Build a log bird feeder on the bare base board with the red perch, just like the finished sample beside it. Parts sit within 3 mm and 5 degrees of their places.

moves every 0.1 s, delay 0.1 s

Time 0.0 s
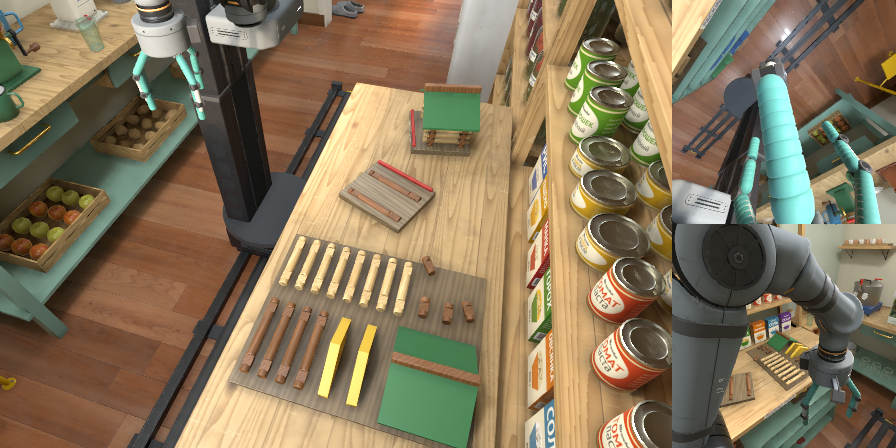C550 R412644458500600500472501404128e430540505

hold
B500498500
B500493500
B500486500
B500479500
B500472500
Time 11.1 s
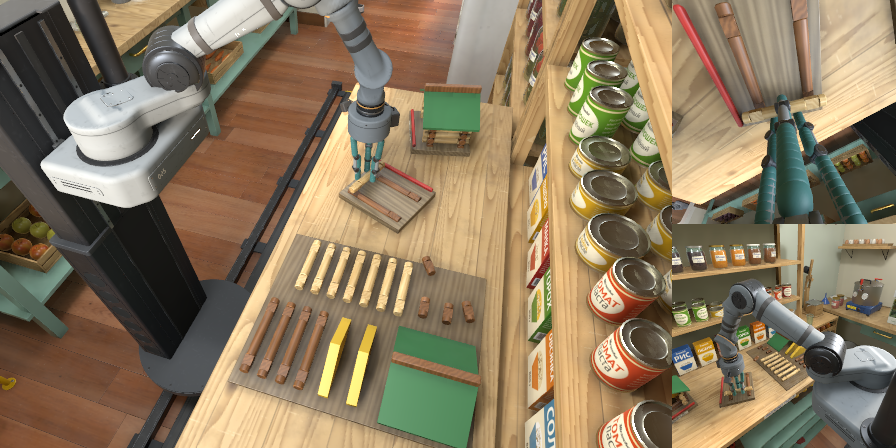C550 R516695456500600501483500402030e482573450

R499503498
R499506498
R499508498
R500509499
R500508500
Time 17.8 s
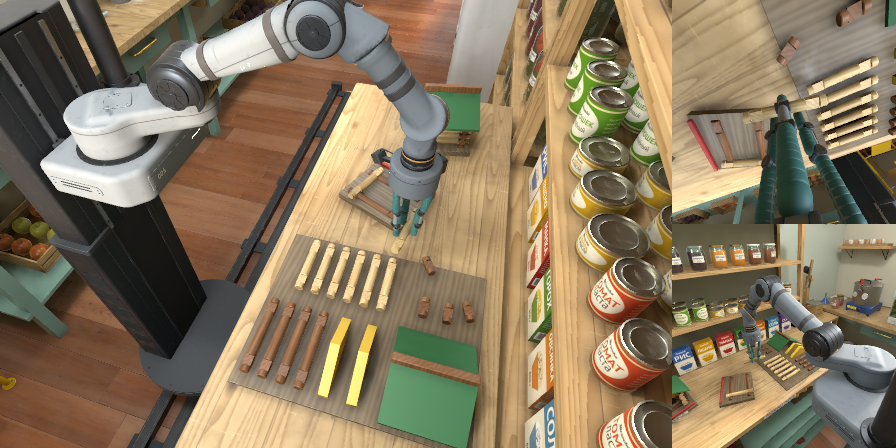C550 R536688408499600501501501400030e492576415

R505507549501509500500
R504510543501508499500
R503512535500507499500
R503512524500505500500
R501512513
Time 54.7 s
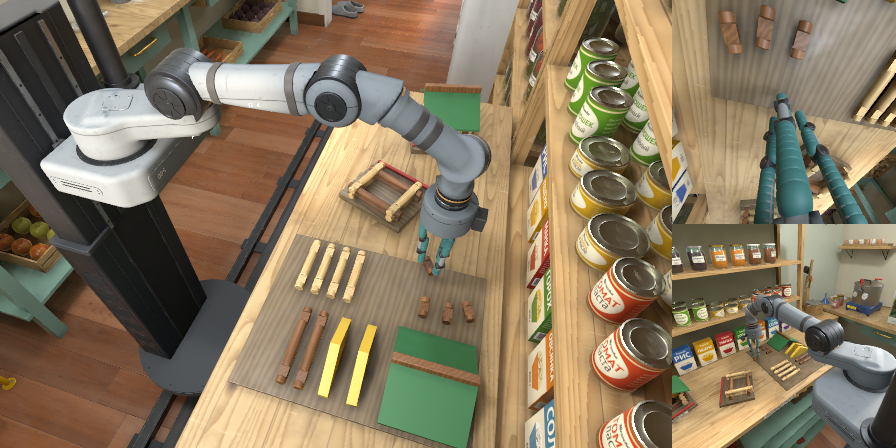C550 R551696388499600501425500434035e499599400

R501504500500498500500
R501508501500496500500
R500511501
R500511501
R500507500
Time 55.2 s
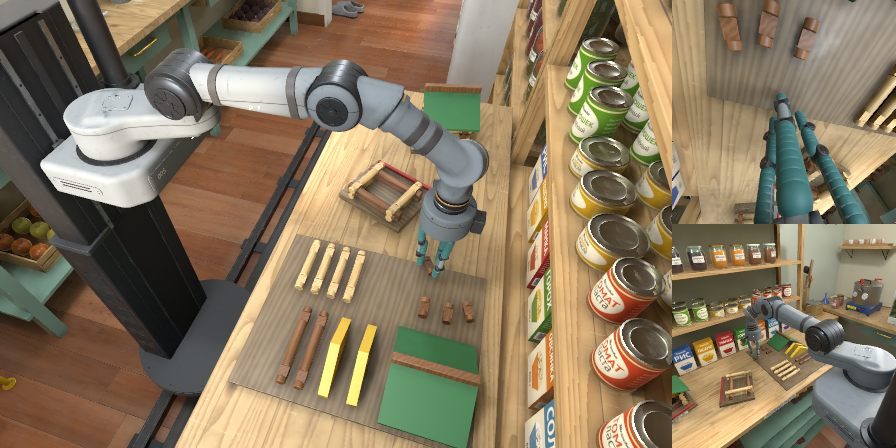C550 R551699388499600501427500431035e499601400

R500504500
hold
R500501500
R500500500500499500481
R500500500
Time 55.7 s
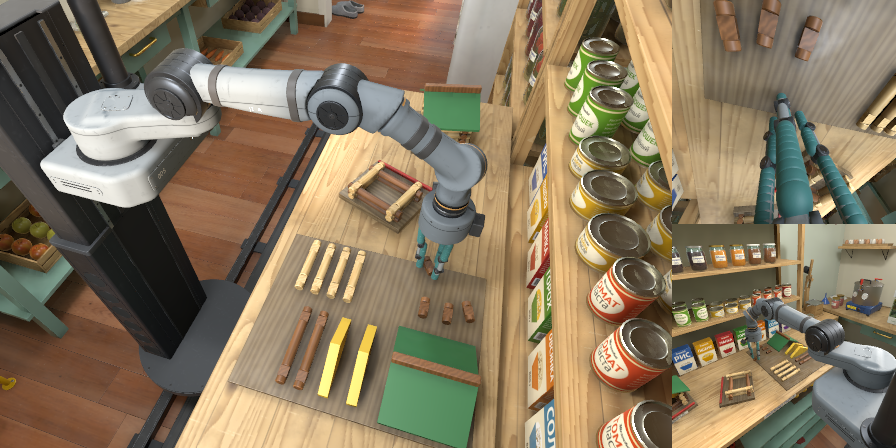C550 R551701388499600501427500431035e500602400

hold
hold
hold
hold
R500499500500500500492
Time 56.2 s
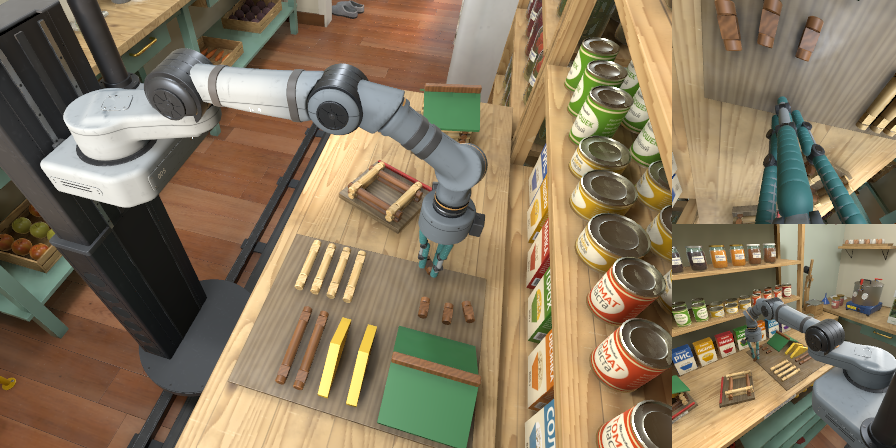C550 R551701388499600501428500431023e500602400

R500491503
R500482507500498500500
R499475519500494500500
R498473531500490500500
R498476542499486500500
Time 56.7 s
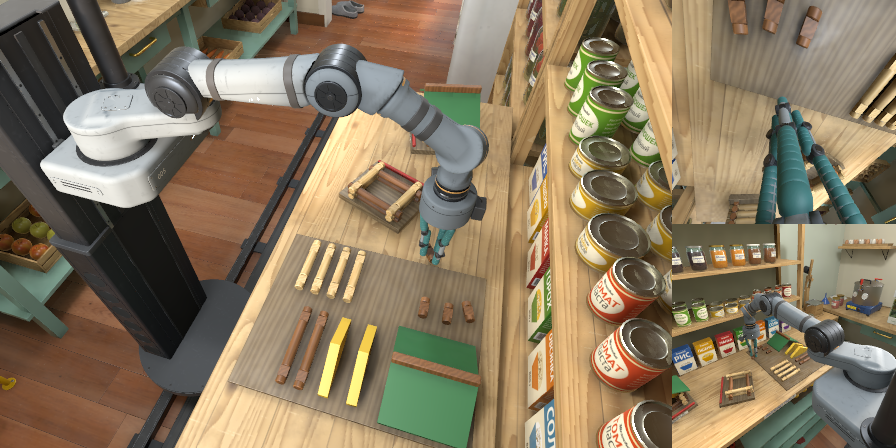C550 R551692394500600501432501426023e499596403

R498481548499484501500e497483534
R498486552500483501500e497489535
R498490552500483501500
R499494552500483500500
R499497552501483500500
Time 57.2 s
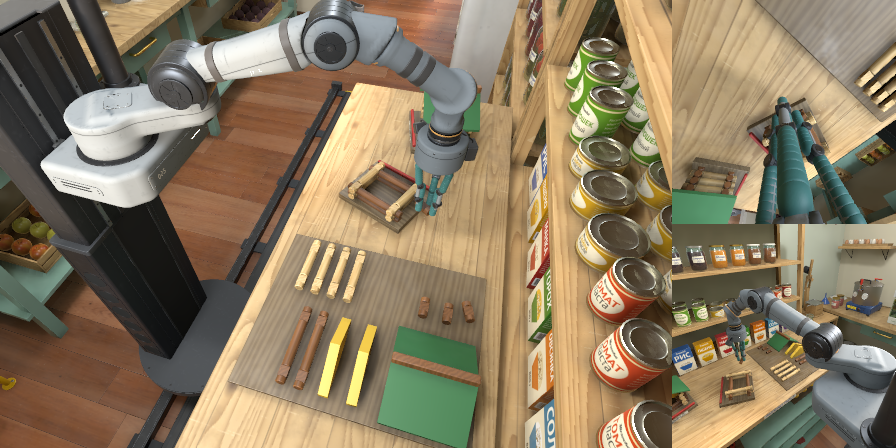C550 R550684421500600500459500409023e497586421

R499502548501484500500
R499506539500487500500
R499509526501491500500
R500510515501495500500
R501507505
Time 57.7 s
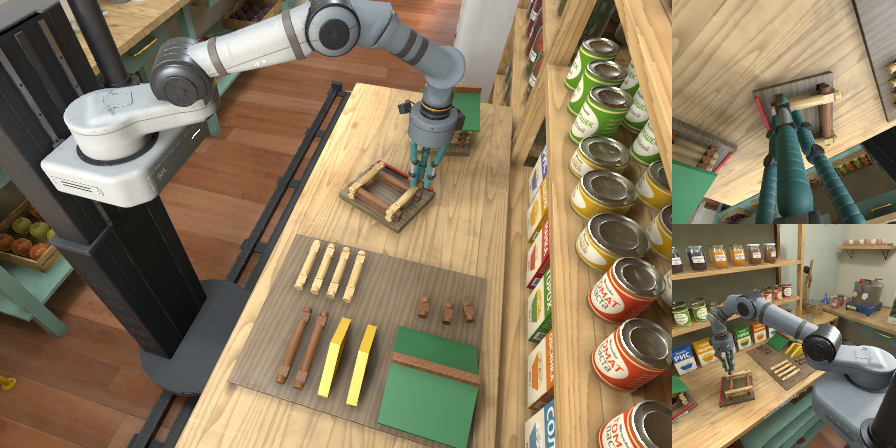C550 R549686442499600500482500402023e496587435

hold
R500500500
hold
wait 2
R500503500500499500500
R499506500
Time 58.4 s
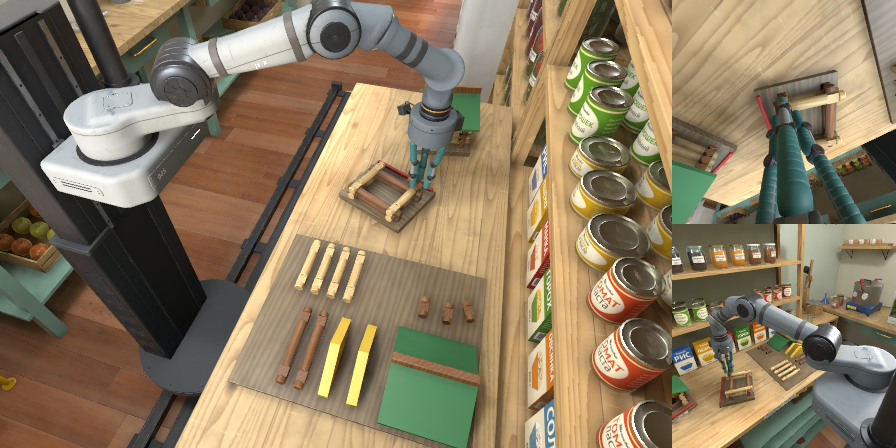C550 R549687443499600501482501402023e497588436

R500509500
R500509500
hold
R500501500
hold
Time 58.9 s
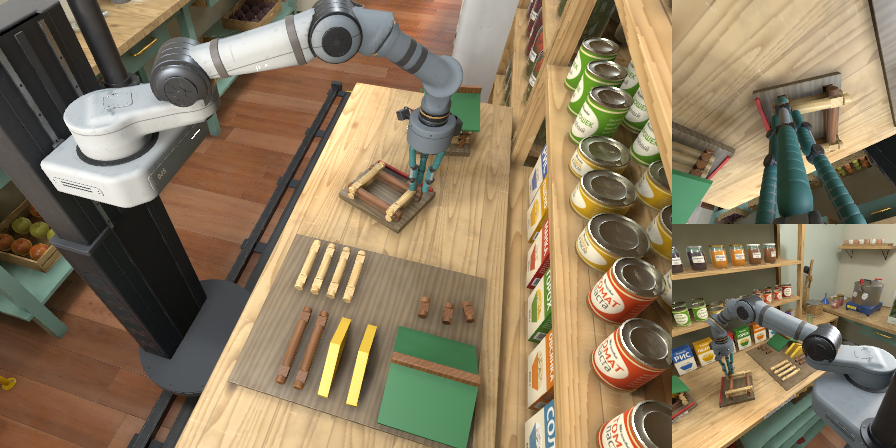C550 R549691443499600501483501401023e497590436

hold
R500501500500500500512
hold
hold
hold
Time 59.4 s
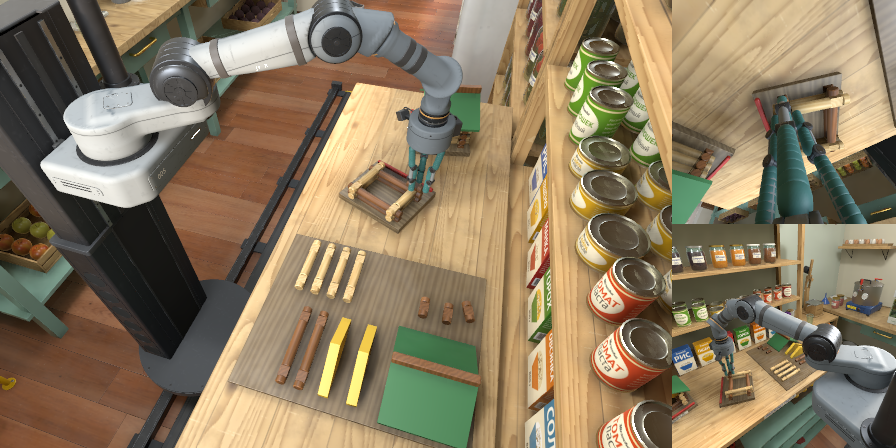C550 R549691443500600501483501401029e497591436

hold
hold
R500495498
R500487496500501500500
R499480489500504500500
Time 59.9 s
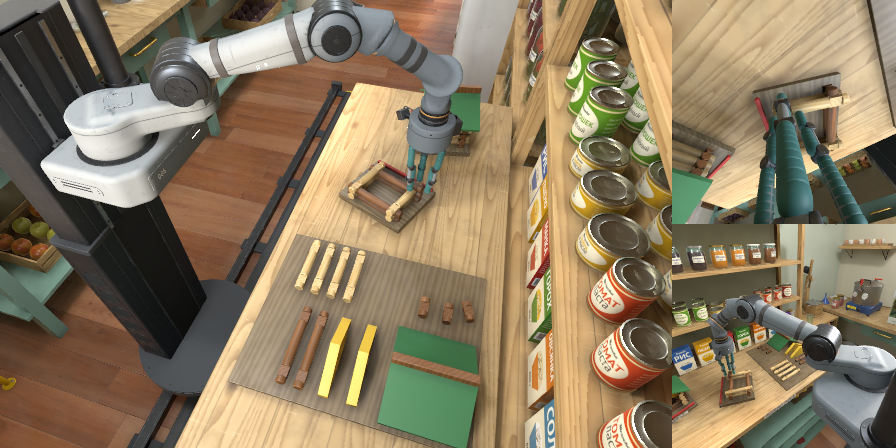C550 R549690442500600501483501401035e497590436

R498477478500509500500
R497480468500513500500
R497486461500515501500
R497492459500517501500
R497497459500517500500
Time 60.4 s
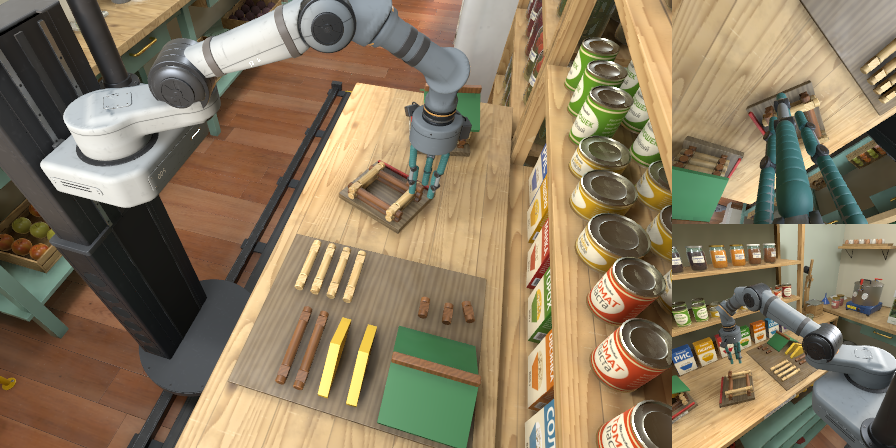C550 R548680427500600501462501408035e495581427

R497500459499517500500
R497502459499517501500e499505479
R498504458500516500500
R497506458500516500500
R497507458500517500500
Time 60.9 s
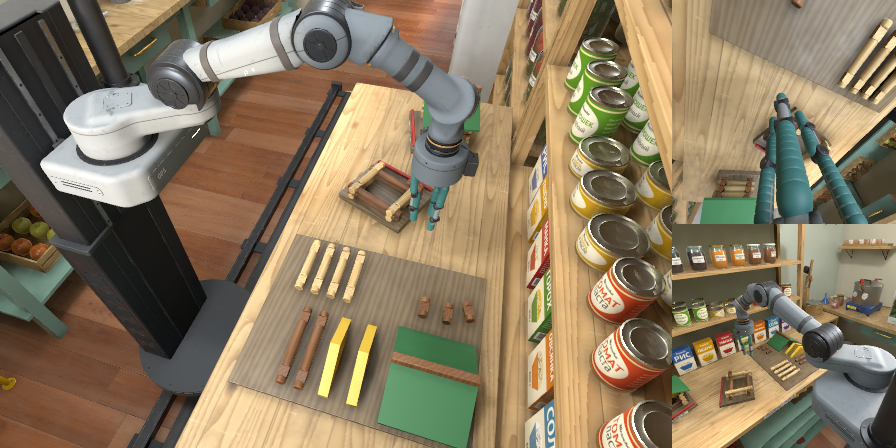C550 R547680404500600501434500425035e494581414

R497508458500517500500
R497509458499517500500
R497510458499517500500
R497512459500516500500
R497514458500516500500
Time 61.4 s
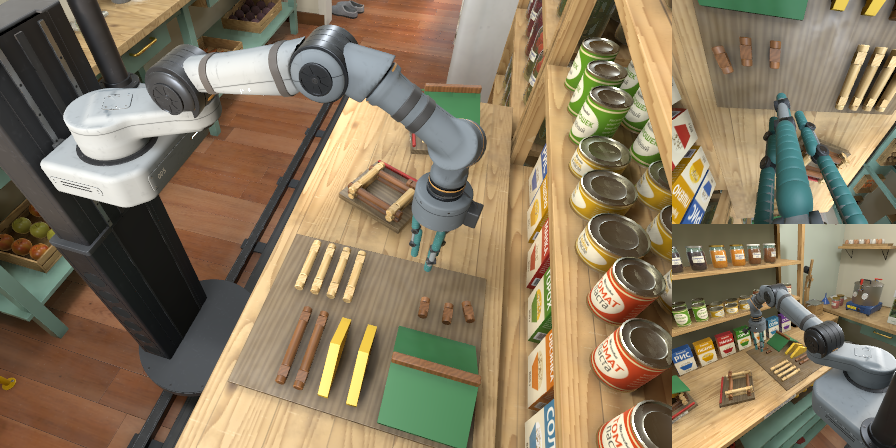C550 R545685380499600501413500450035e495587399

R498515461500516499500
R498515466499514499500
R499515474499510500500
R500514484500506500500
R500510491500503499500
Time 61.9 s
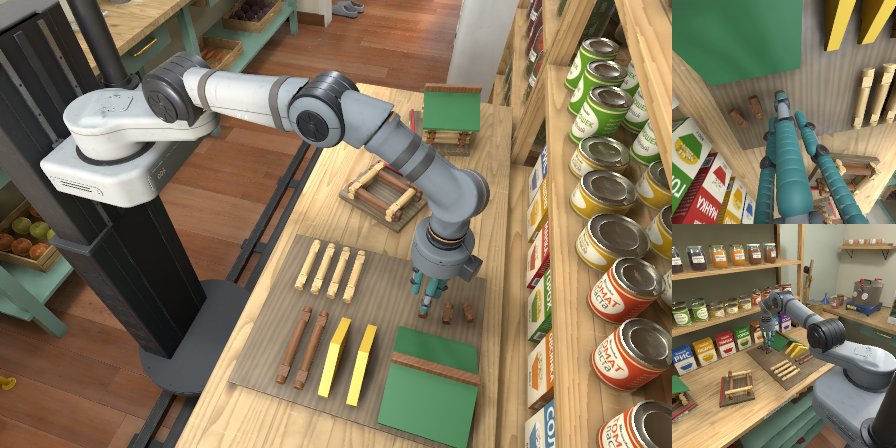C550 R544694362499600501404499473035e495597385

hold
hold
hold
hold
R501504500500498500500
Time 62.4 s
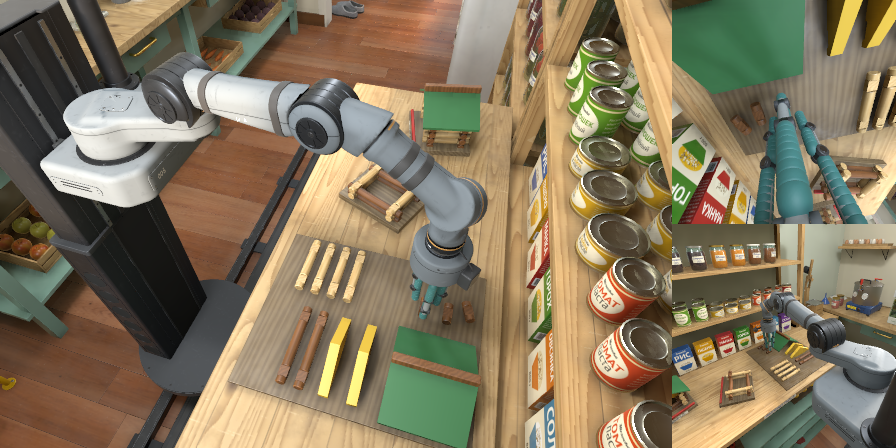C550 R544695361500600501403500475035e494599383

R501508500500496500500
R501511500
R501511499
R500508499
R500504500
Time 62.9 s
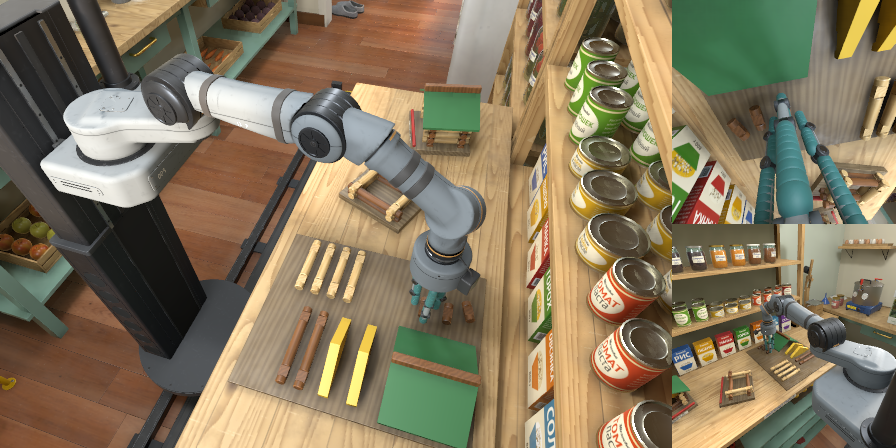C550 R544700361500600501404500471035e495603383

hold
R501501500
R500501500500500500481
R500500500
hold
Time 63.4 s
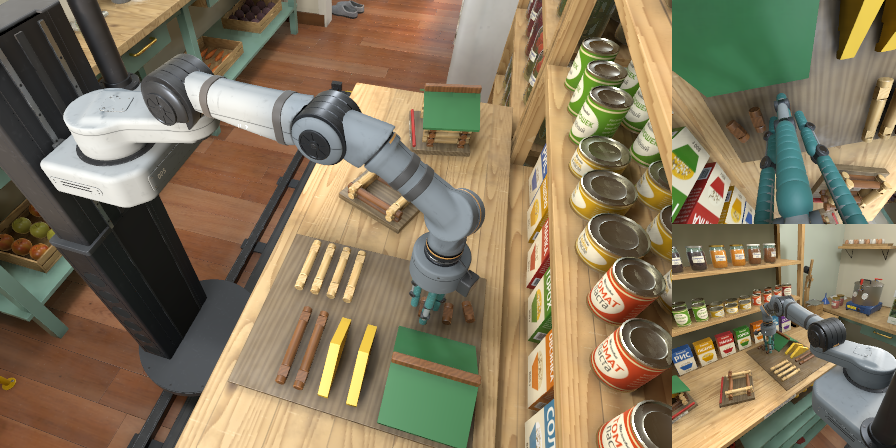C550 R544701361500600501404500471032e495604383

hold
hold
hold
R500499501500500500492
R499492504500498500500
R498484510500497500500
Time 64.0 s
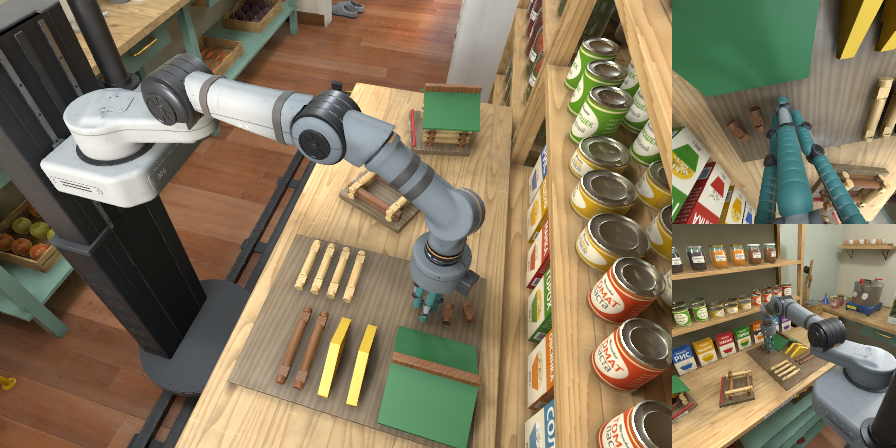C550 R545701361500600501404500471023e495603383

R496478522500494500500
R494477534500489501500e495472529
R492479544499486501500
R491482549499485501500
R491485551500485501500
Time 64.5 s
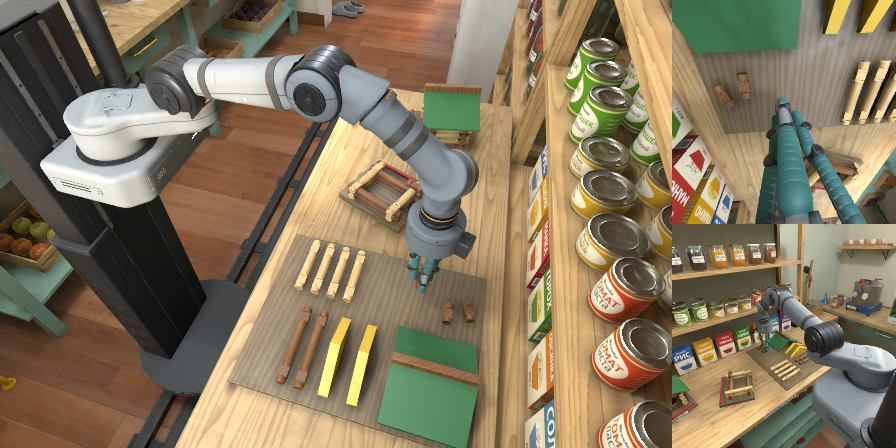C550 R542690375501600500410501456023e493589395

R491487551501484501500
R491490552501484501500
R491491552500484501500
R491492552500484501500
R491493553500483501500
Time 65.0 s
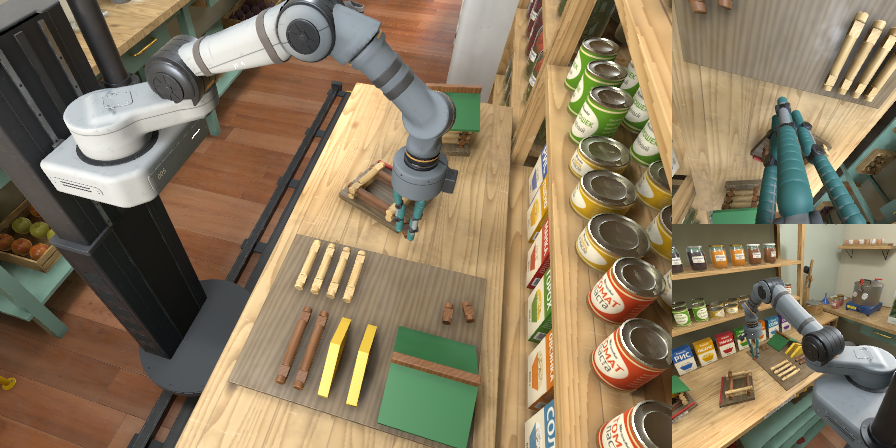C550 R537683404500600500427500431023e489577415

R490495553500483501500
R491496553500484500500
R491498552501484500500
R491500553501484501500
R491502553501484500500
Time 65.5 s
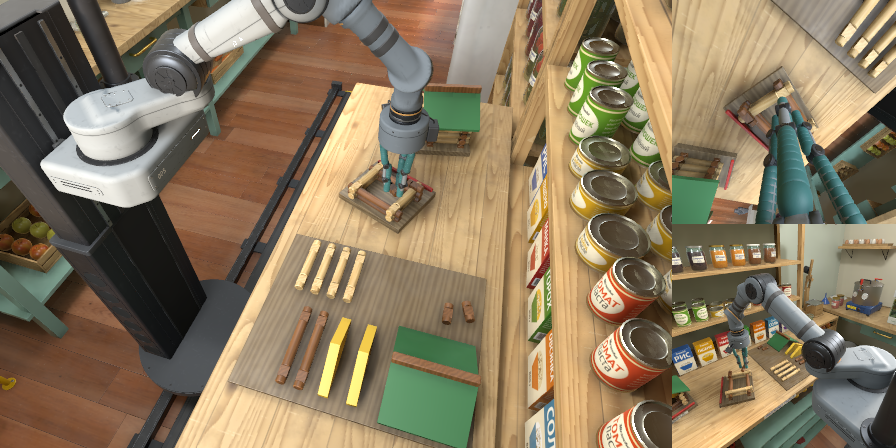C550 R532680433500600500453500412023e484571434

R492504551500484500500
R493508546500486500500
R494512537501488500500
R496513524501492500500
R498512512500496500500
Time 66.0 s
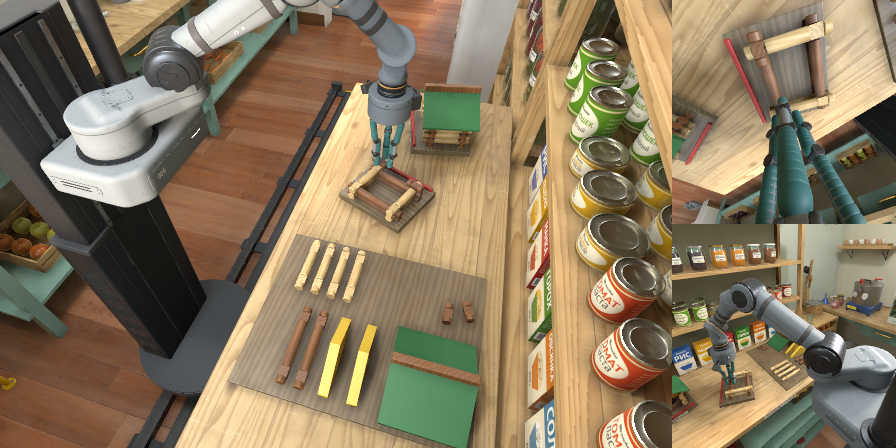C550 R527684459499600500479500402023e482572450

R500507504
R500503501
hold
hold
hold
hold
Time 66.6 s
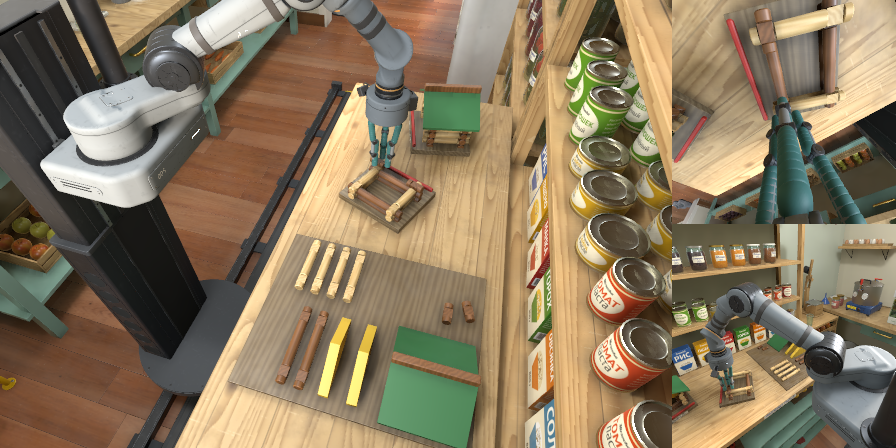C550 R526687462499600500483500401023e483575453

R500503500
R500506500
R501508500
R500508500
R500505500
hold
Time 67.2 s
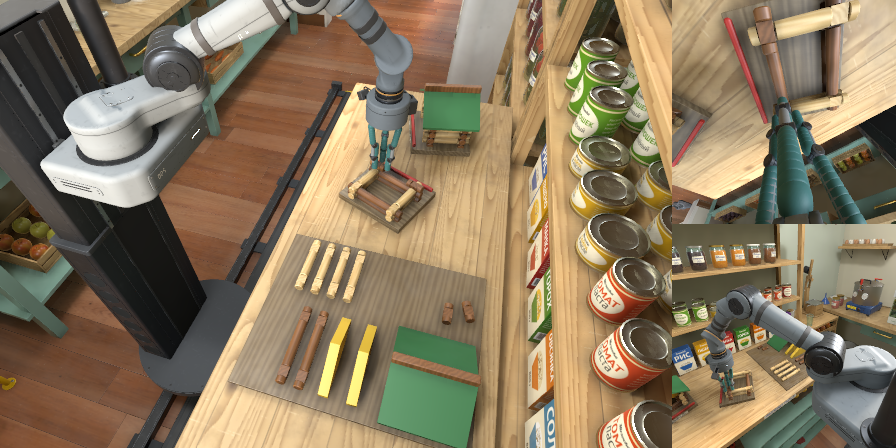C550 R526691462499600500483500402023e484577453

R500501500
hold
hold
R500501500500500500510
R500501500500500500509
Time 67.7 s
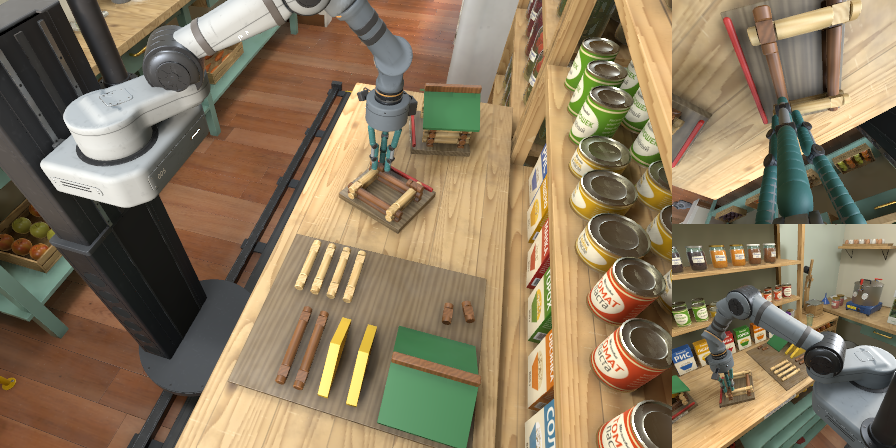C550 R526691462499600500483500402023e484577453

hold
hold
R500498499
R499490498e494495500
R497482494500499500500
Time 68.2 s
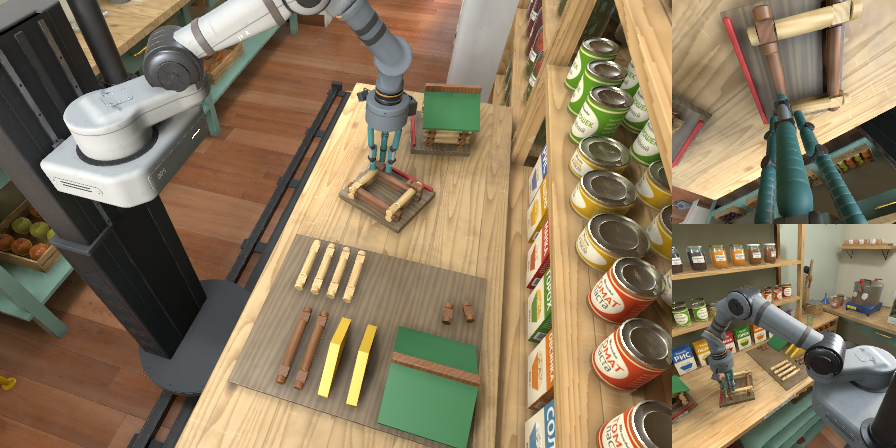C550 R526691462500600500483500402032e484577453

R491480482500498500500
R486483467500497500506
R482488456500496500500
R479493452500495501500
R478496451500495501500
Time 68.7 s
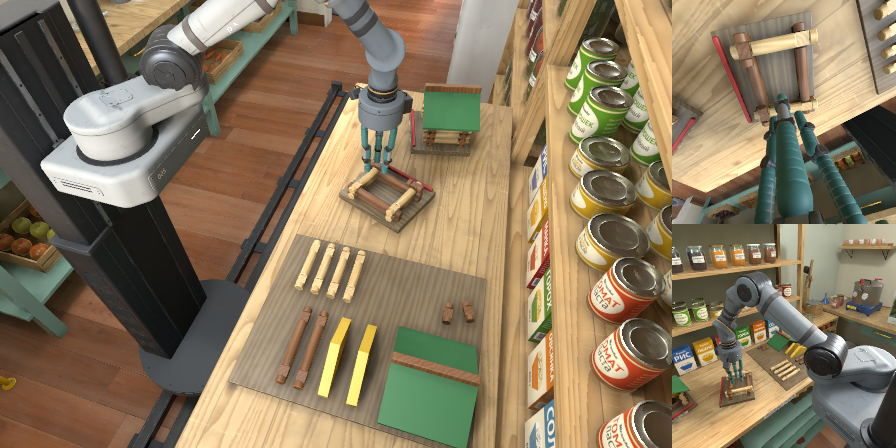C550 R521682449500600501487501401036e478567445

R479498450500495501500
R479500450500495501500
R478502450499495501500
R478503451499495500500
R478503451499495500500
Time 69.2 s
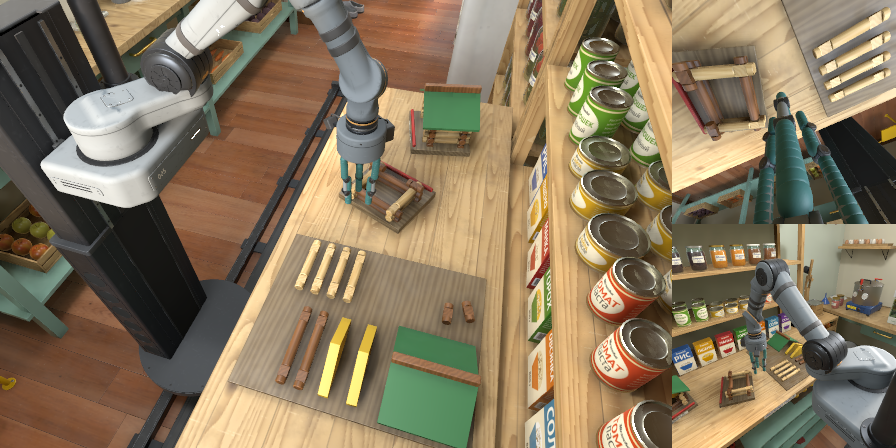C550 R509681421500600501497501400038e474560427

R478504450499495501500e493499468
R479504450500495501500
R479505450500495501500
R479506449499495500500
R478507451499495500500
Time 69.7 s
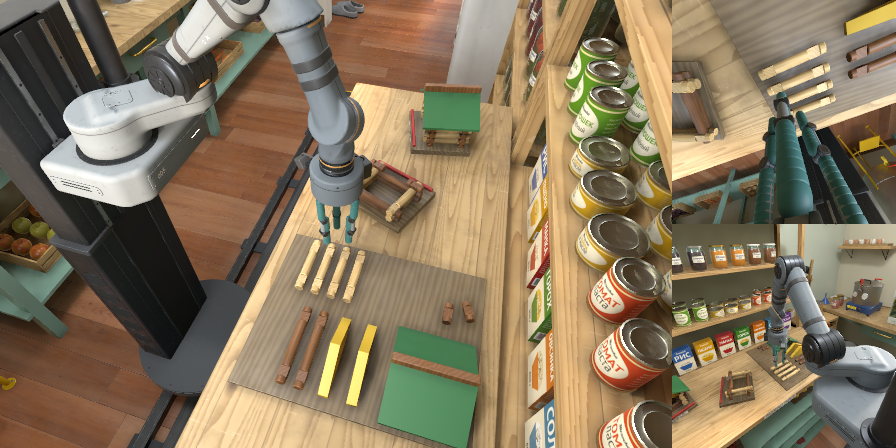C550 R497683393500600501507501400038e471559407

R478508451499495501500
R478508451500495501500
R479509450500496500500
R479510450499496500500
R479511452499495500500
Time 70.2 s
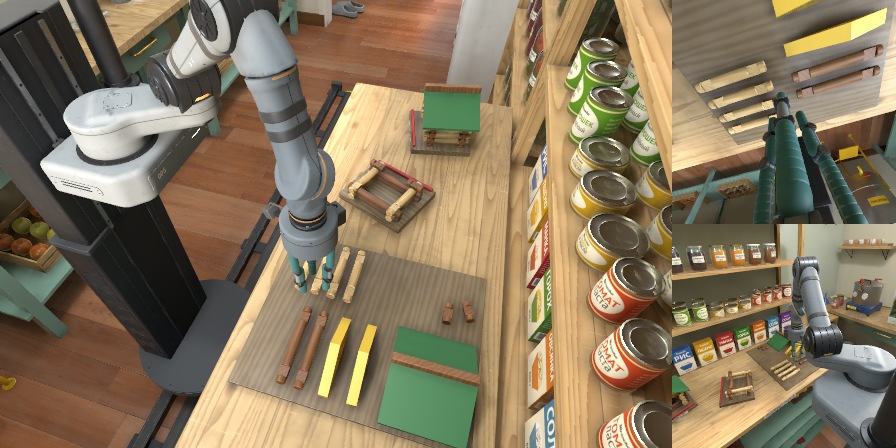C550 R486688366500600501516501401038e466561384

R481512458499495500500
R485512464499497500500e491515474
R490511474499498500500
R494510486
R497506494499499500500
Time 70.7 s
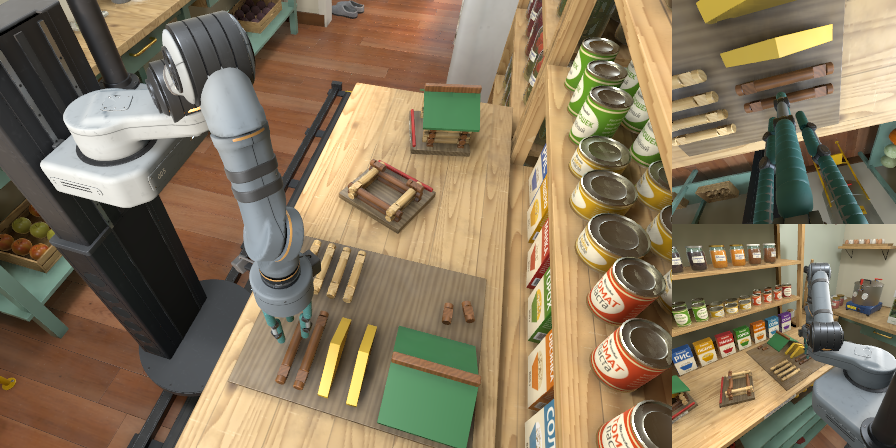C550 R477694344500600501524501403038e461568367

hold
hold
hold
R501505500
R501511501
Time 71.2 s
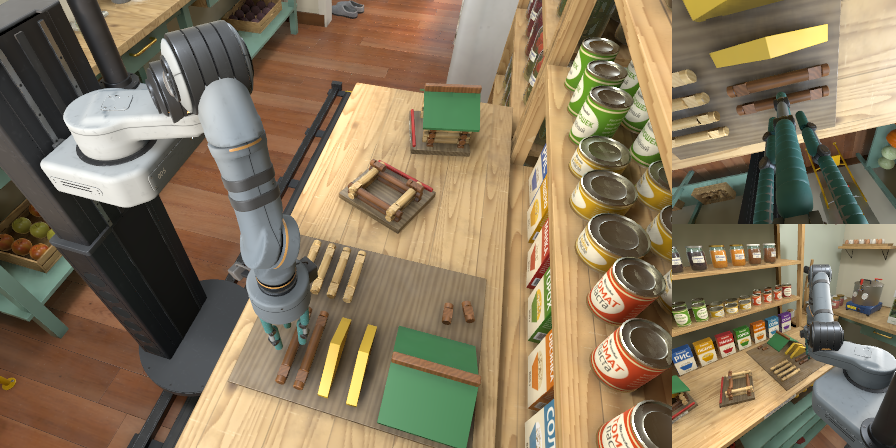C550 R476696343500600500524500403038e461569366

R501513501
R501512500
R500509500
R500505500
R500502500
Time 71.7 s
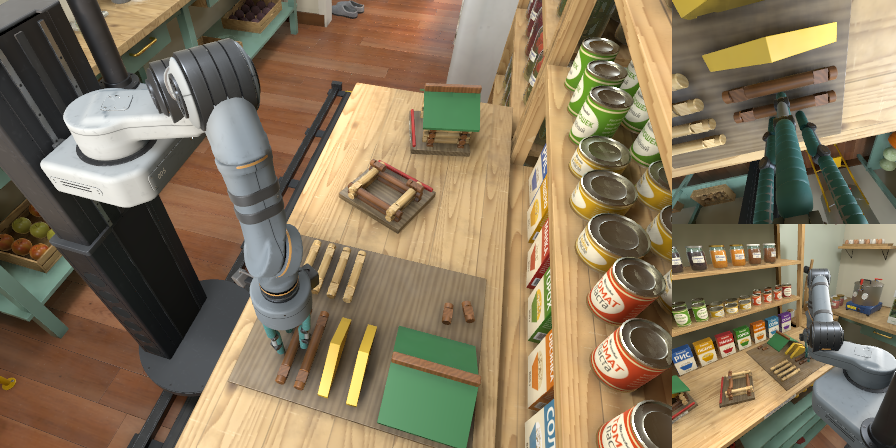C550 R476702343500600500524500403038e463574364

R500501500
R500500500500500500484
hold
hold
hold
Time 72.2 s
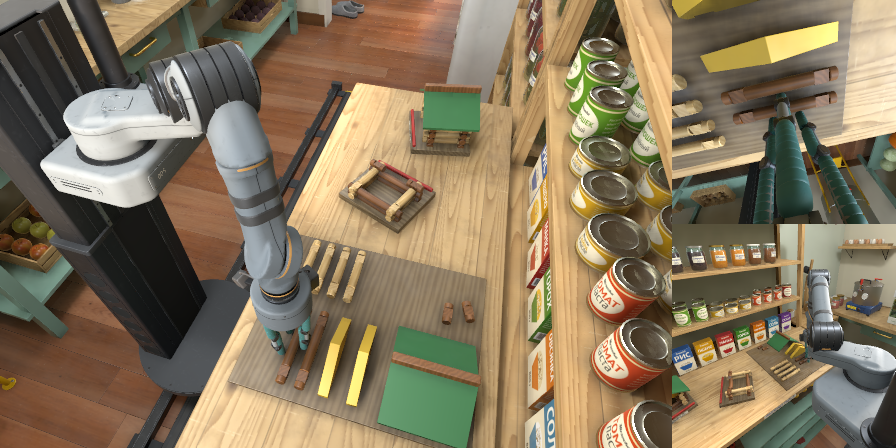C550 R476702343500600500524500403035e463574363

hold
hold
R500499500
R501491502
R503482507500498500500
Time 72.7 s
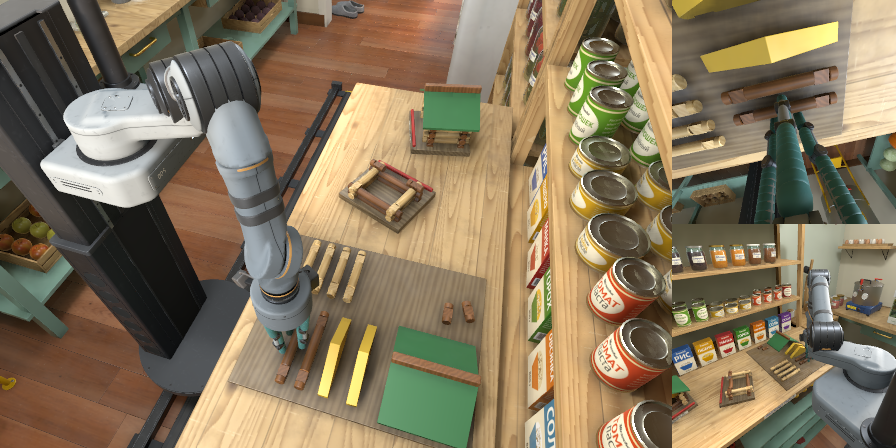C550 R476702343500600500524500403030e463574363

R508476518501494501500
R513474528501490501500
R518476537500487500500
R521480544500485500500
R523485547500483500500
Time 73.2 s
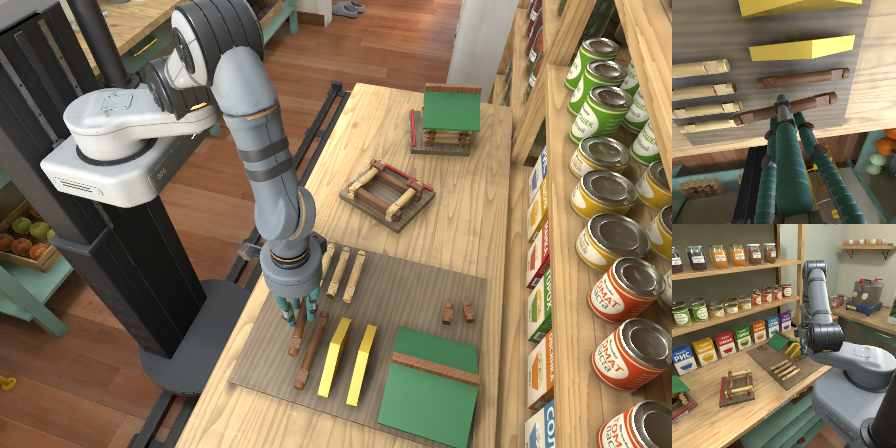C550 R482690354500600500538500407030e464564376

R523489547501483500500
R524492548501483500500
R524494547501483500500
R524495548501483500500
R524496548500483500500
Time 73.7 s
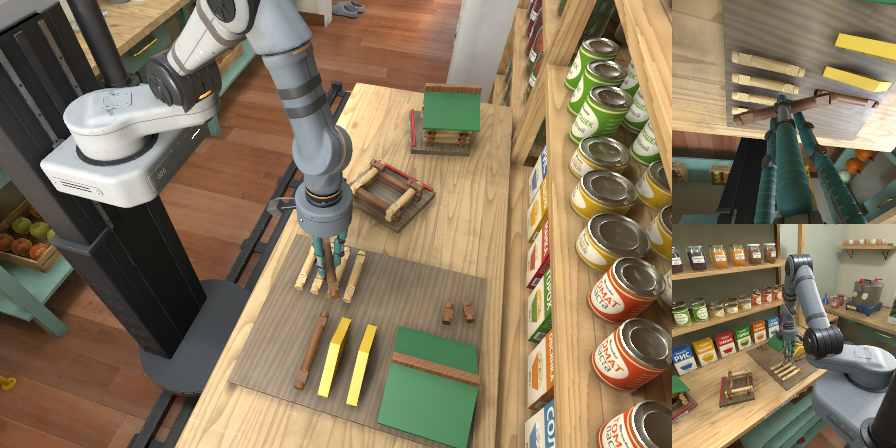C550 R494684381499600500566501424030e470558397

R524498549500483500500
R524500549501483499500
R524501548501483499500
R523502547501483499500
R523503548501483500500
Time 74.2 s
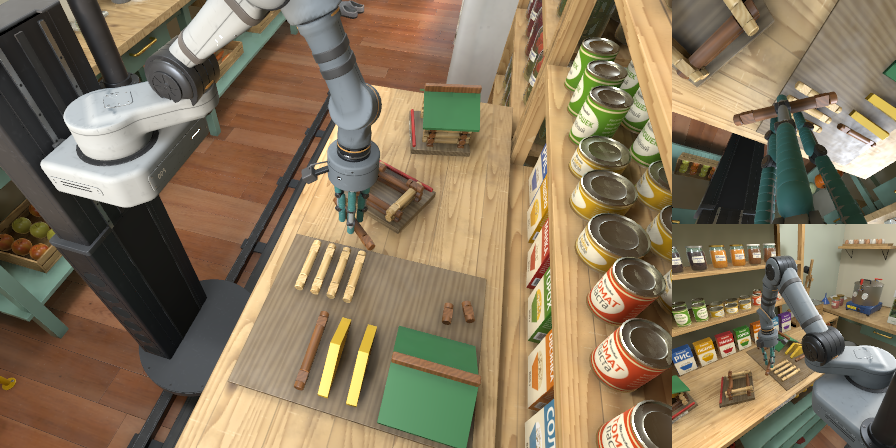C550 R507683408499600500587501450030e477559416

R523505547500483500500e509512533
R521507543500485499500
R518509536501488499500
R513510524501491499500
R508509513501495499500
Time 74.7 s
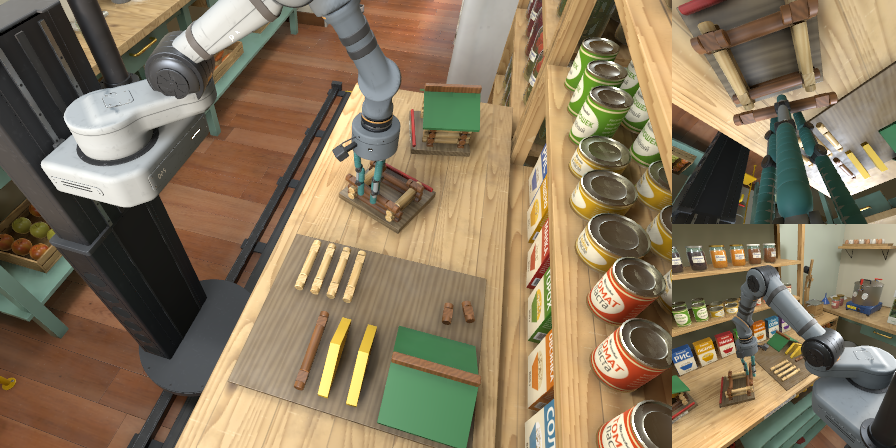C550 R518686432499600500597501477030e483566433

R503505506501498499500
hold
R500500500500500500500
R500500499
R500501499
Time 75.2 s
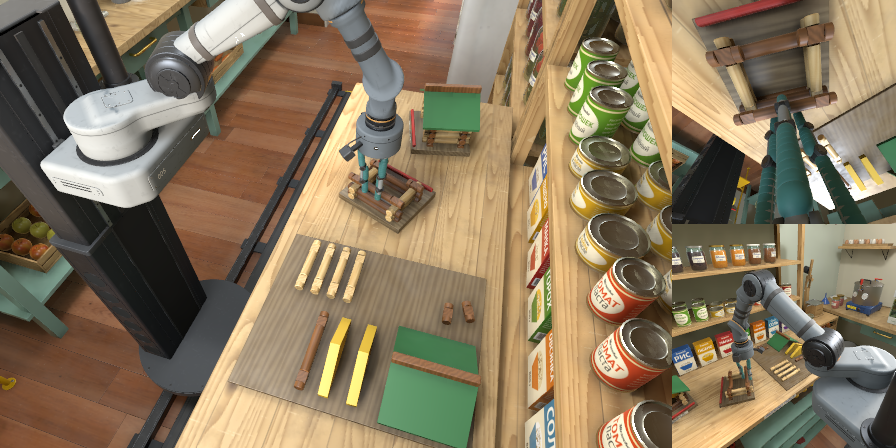C550 R520689436500600501598500482030e484568435

R500504499
R500506499
R500508499
R500508500
R500505500
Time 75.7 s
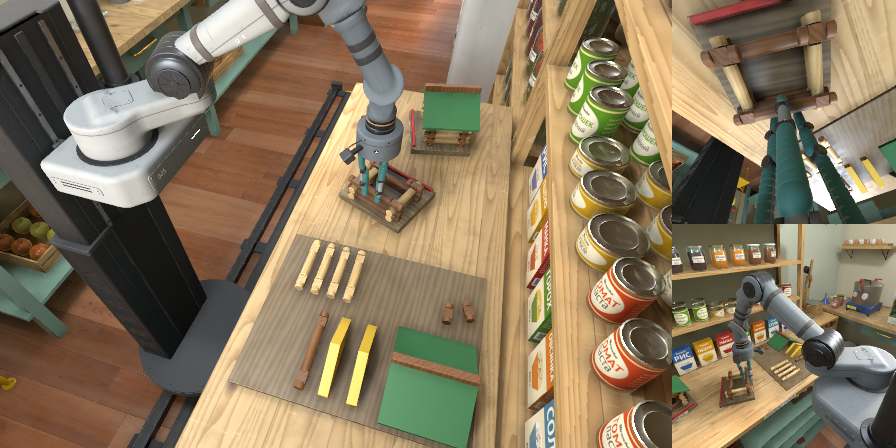C550 R520691436499600501598501482030e485570435

hold
hold
R500501500500500500510
R500501500500500500508
hold
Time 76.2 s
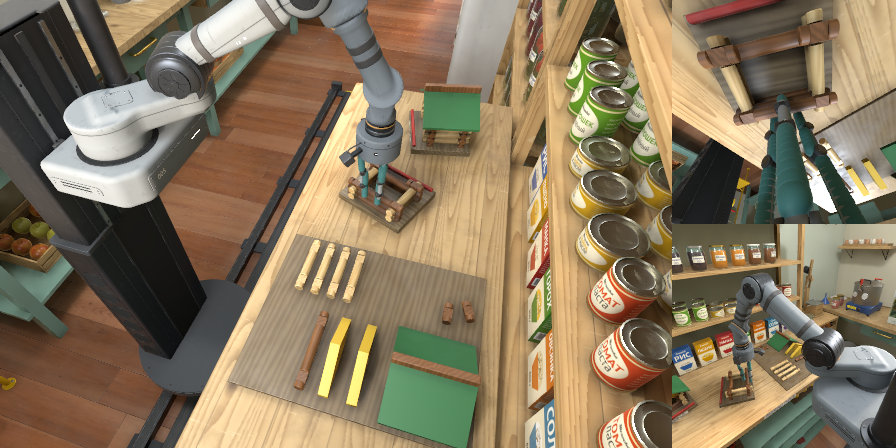C550 R520692436500600501598500482030e486570435

hold
R500494500
R499485499500501500500
R498480493500505500500
R496480483500510500500
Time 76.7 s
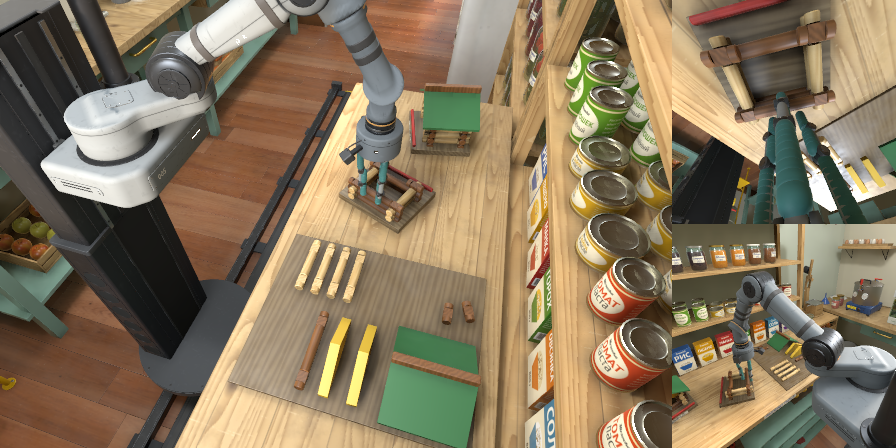C550 R520689435500600501598500482038e485568434

R494485475500515500500
R492492471500518501500
R492498470500518501500
R492502470500519501500
R492504471500519500500
